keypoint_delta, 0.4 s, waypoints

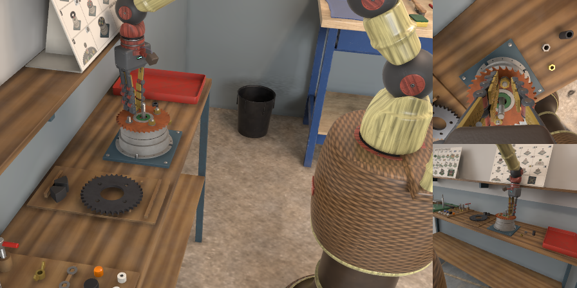R -197 677 1247, 0 100 0, 65 0 76, 24. Base. Camera 800, 3 54 84, 100 -6 0

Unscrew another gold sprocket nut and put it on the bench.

R501500501485500536515500462 B500500500
